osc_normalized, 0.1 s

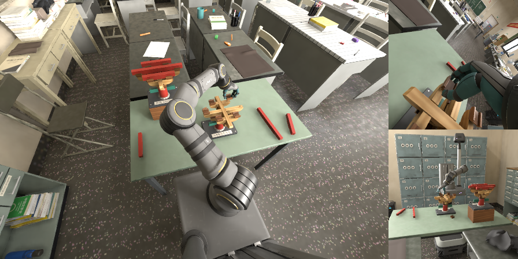R 514 -193 212, 4 0 -100, 2 -100 1, 28, tips 14 20 105, 18 60 106, 3 60 105. Base. Head -15 57. Camera 8 141 762, 53 -14 -84, -26 -97 0

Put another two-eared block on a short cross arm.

[-0.001, 0.003, -0.021, 0.000, 0.000, 0.000, 0.69, 0.000, 0.000, 0.000, 0.000, 0.000, 0.000, 0.000, 0.000, 0.000, 0.000, 0.000, 0.000, 0.000, 0.000]
